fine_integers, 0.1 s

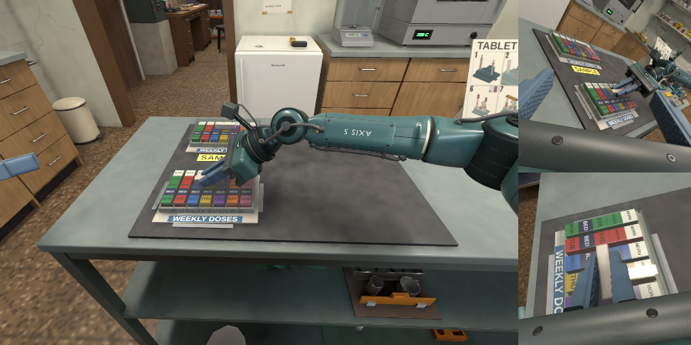R 509 54 861, 12 79 -60, 99 -14 1, 13. L 450 312 967, 62 -78 -7, -70 -60 39, 110. Base. Camera 114 -10 1184, 77 -9 -63, -12 -99 0
50904,5445,86135,-17964,-15661,-9187,1350,44982,31195,96680,17839,-4507,13665,11000,0,0,0

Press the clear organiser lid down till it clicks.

51014,5526,85827,-17902,-15604,-9252,30,44992,31219,96674,17838,-4505,13665,11000,-15,23,1
